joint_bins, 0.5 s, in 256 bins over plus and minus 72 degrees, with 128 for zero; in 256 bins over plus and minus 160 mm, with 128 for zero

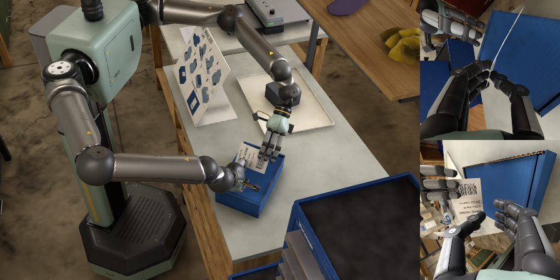R joints 89 48 -106 87 -36 31 -125, 610 -134 144, 7 72 -69, -7 -69 -72, 15, tips 0 -17 145, 23 15 147, 0 15 147, -23 15 146. L joints 90 17 -111 57 -33 46 72, 671 -36 158, -8 -74 -66, -21 66 -72, 0, tips 0 7 145, 23 -5 146, 0 -7 147, -23 -7 146. Torso joints 809. Base. Camera 828 -1004 1225, -25 65 -72, 94 35 -1

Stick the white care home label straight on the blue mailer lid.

128 128 128 128 128 128 128 30 128 128 128 128 128 128 128 128 128 128 128 128 125 124 129 125 129 126 128 0 128 128 128 128 128 128 128 128 128 128 128 128 128 128 128 128
